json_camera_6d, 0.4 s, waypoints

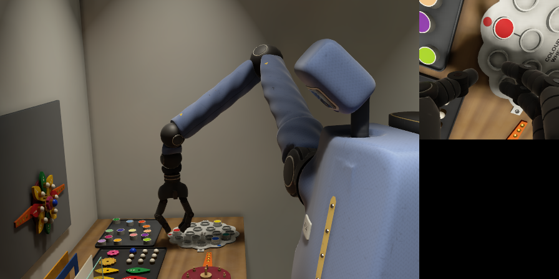R -130 328 1779, 4 98 18, 96 -8 25, 31, tips 0 -27 177, 15 26 178, -15 26 178. Base. Camera 707, -4 -98 -18
{"arm": {"position": [-0.130, 0.328, 1.779], "rotation": [-0.263, -0.168, 0.950, 0.964, -0.085, 0.252], "gripper": 0.031, "thumb": [0.000, -0.027, 0.177], "index": [0.015, 0.026, 0.178], "middle": [-0.015, 0.026, 0.178]}, "base": [0.000, 0.000, 0.000]}

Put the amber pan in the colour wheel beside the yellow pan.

{"arm": {"position": [-0.300, 0.339, 1.774], "rotation": [-0.233, -0.175, 0.957, 0.972, -0.080, 0.222], "gripper": 0.031, "thumb": [0.000, -0.027, 0.176], "index": [0.015, 0.026, 0.178], "middle": [-0.015, 0.026, 0.177]}, "base": [0.000, 0.000, 0.000]}
